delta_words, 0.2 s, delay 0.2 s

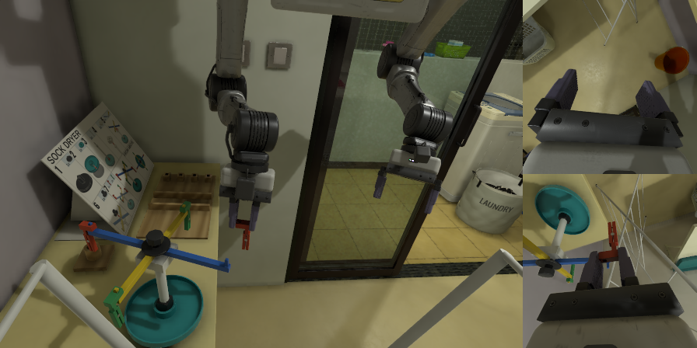R -5 383 441, -5 95 -31, 99 2 -10, 27. L 339 371 524, -21 87 -45, -80 11 58, 94. Base. Camera 645, 4 53 85, 100 -8 0

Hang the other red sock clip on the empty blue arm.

R left 16 up 4 near 70 tipnear 2 cw 9 tipright 1 close 9 L right 0 tipaway 0 B500500500
